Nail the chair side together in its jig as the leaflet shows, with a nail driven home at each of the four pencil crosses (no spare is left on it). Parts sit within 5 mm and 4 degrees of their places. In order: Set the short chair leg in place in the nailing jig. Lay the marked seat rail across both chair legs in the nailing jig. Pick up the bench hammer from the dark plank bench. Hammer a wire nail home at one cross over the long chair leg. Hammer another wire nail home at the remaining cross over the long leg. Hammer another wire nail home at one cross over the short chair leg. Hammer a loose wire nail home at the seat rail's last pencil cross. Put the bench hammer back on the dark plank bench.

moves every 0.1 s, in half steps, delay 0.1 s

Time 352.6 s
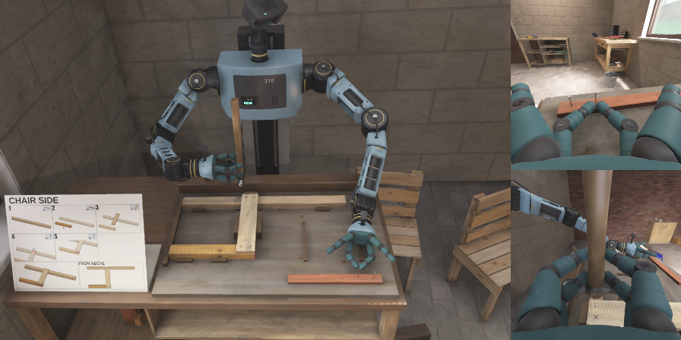C538 R469725537600500497497499400016t520485630i519517631m481517631r481483631e389738610 L556757457476511403403500524112t518591617i519409617m481492631r481508631e589712573

Ri498464478m498461474r498537476 Lm500492500r500507500
Ri498464478m498461474r498537476
Ri498464478m498461474r498537476 Lm500492500r500508500
Ri498464478m498461474r498537476 Lm500493500r500508500
Ri498464478m498461474r498537476
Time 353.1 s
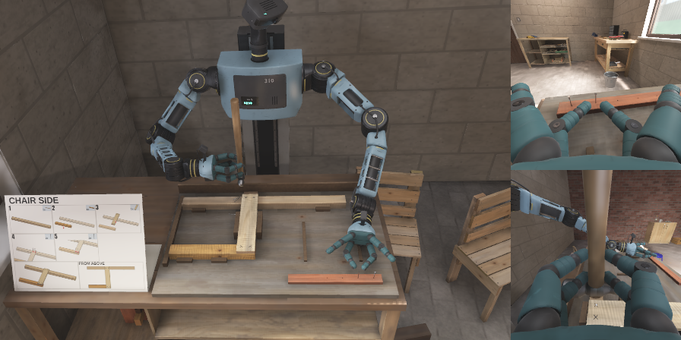C538 R469725537600500497497499400016t520485630i519517631m481517631r481483631e389738610 L556757457476511403403500524112t518591617i519409617m481484631r481515631e589712573

Ri498464478m498461474r498537476
Ri498464478m498461474r498537476
Ri498464478m498461474r498537476
Ri498464478m498461474r498537476
Ri498464478m498461474r498537476
Ri498464478m498461474r498537476
Ri498464478m498461474r498537476
Ri498464478m498461474r498537476
Ri498464478m498461474r498537476
Ri498464478m498461474r498537476 L499496502
Rt499524488i498464478m498461474r498537476 L498498499
Ri498464478m498461474r498537476 L497500492
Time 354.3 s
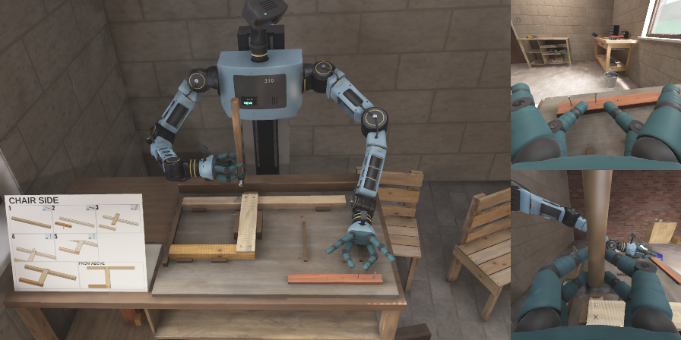C538 R469725537600500497497499400016t520485630i519517631m481517631r481483631e389738610 L556757456476511403403500524112t518591617i519409617m481480631r481520631e589712573

Ri498464478m498461474r498537476 L495504485
Rt500524488i498464478m498461474r498537476 L493508478
Ri498464478m498461474r498537476 L494508476
Ri498464478m498461474r498537476 L493508478
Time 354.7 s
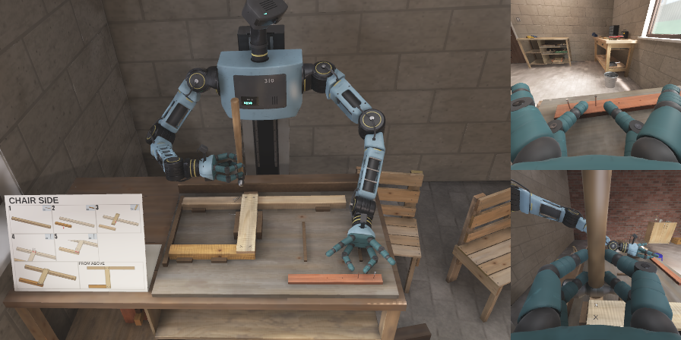C538 R469725537600500497497499400016t519485630i519517631m481517631r481483631e389738610 L555758453476511404403500524112t518591617i519409617m481480631r481520631e583714570

Ri498464478m498461474r498537476 L495504488
Ri498464478m498461474r498537476 L497500495
Ri498464478m498461474r498537476 L498498499
Ri498464478m498461474r498537476
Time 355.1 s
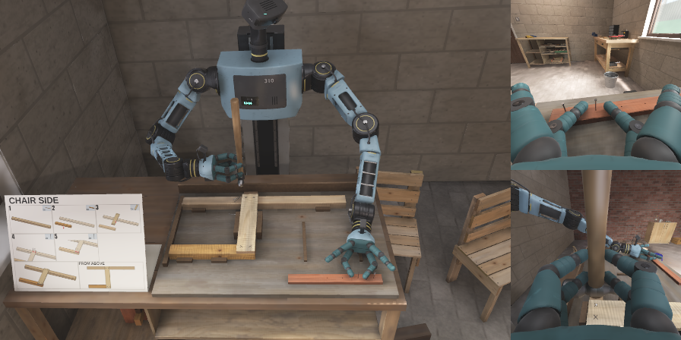C538 R469725537600500497497499400016t519485630i519517631m481517631r481483631e389738610 L554759450476511404403500524112t518591617i519409617m481480631r481520631e580715569

Ri498464478m498461474r498537476
Ri498464478m498461474r498537476
Ri498464478m498461474r498537476
Ri498464478m498461474r498537476
Ri498464478m498461474r498537476
Ri498464478m498461474r498537476 L500496506
Ri498464478m498461474r498537476
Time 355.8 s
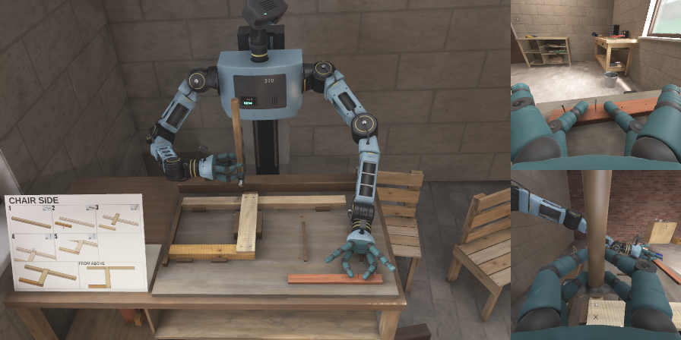C538 R469725537600500497497499400016t519485630i519517631m481517631r481483631e389738610 L554759450476511403403500524112t518591617i519409617m481480631r481520631e579715569

Ri498464478m498461474r498537476 L500496506
Ri498464478m498461474r498537476
Ri498464478m498461474r498537476
Ri498464478m498461474r498537476
Ri498464478m498461474r498537476 Lm500501500
Ri498464478m498461474r498537476 Lm500507501r500493501
Ri498464478m498461474r498537476
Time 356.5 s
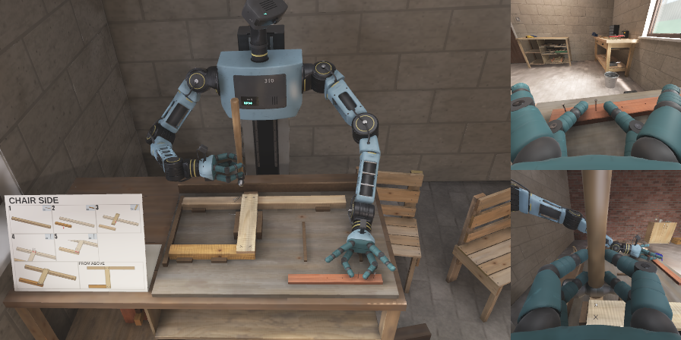C538 R469725537600500497497499400016t519485630i519517631m481517631r481483631e389738610 L554759450476511403403500524112t518591617i519409617m481482631r481519631e580715569

Ri498464478m498461474r498537476 Lm500508501r500492501
Ri498464478m498461474r498537476 Lm500507499r500492499
Ri498464478m498461474r498537476
Ri498464478m498461474r498537476
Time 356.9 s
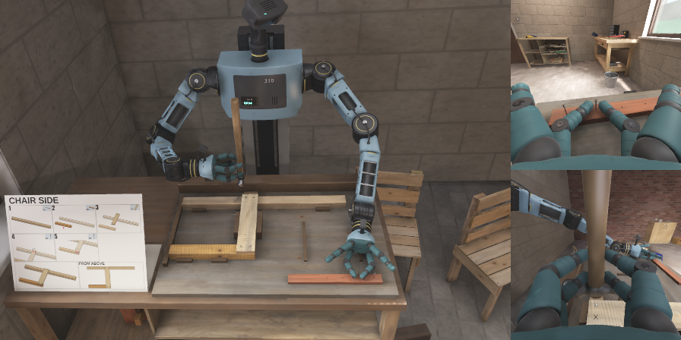C538 R469725537600500497497499400016t519485630i519517631m481517631r481483631e389738610 L554759450476511403403500524112t518591617i519409617m481490631r481510631e580715569

Ri498464478m498461474r498537476 Lm500502500
Ri498464478m498461474r498537476
Ri498464478m498461474r498537476
Ri497464478m498461474r498537476
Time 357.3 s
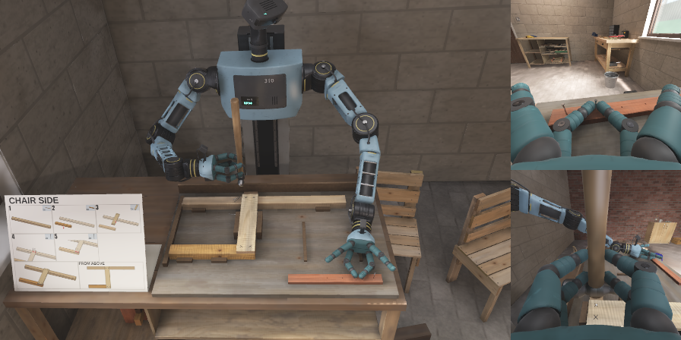C538 R469725537600500497497499400016t519485630i519517631m481517631r481483631e389738610 L554759450476511403403500524112t518591617i519409617m481492631r481509631e580715569

Ri497464478m498461474r498537476
Ri497464478m498461474r498537476
Ri497464478m498461474r498537476
Ri497464478m498461474r497537476
Ri497464478m498461474r497537476 L499494504
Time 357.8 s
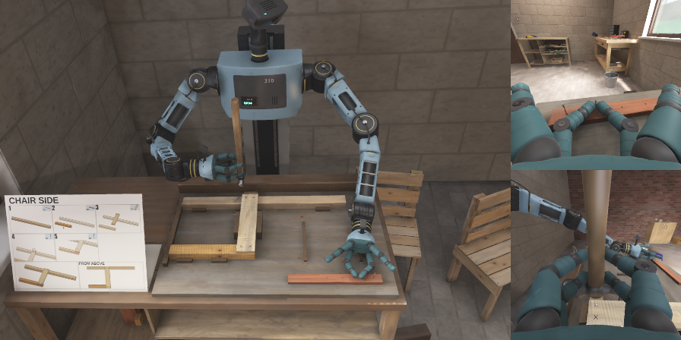C538 R469725537600500497497499400016t519485630i519517631m481517631r481483631e389738610 L554759450476511403403500524112t518591617i519409617m481492631r481509631e580715569

Ri497464478m497461474r497537476 L499490504
Ri497464478m497461474r497537476 L500480503
Ri497464478m497461474r497537476 L499466502
Ri497464478m497461474r497537476 L495452509500502500500
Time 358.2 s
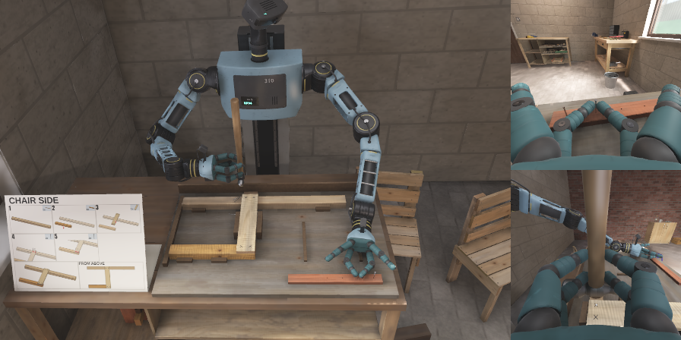C538 R469725537600500497497499400016t519485630i519517631m481517631r481483631e389738610 L554756450476511403403500524112t518591617i519409617m481492631r481509631e582713569

Ri497464478m497461474r497537476 L490440518500506500500
Ri497464478m497461474r497537476 L474442543500516500500
Ri497464478m497461474r497537476 L454456572498526499500
Ri497464478m497461474r497537476 L440474598498536499500e563470541
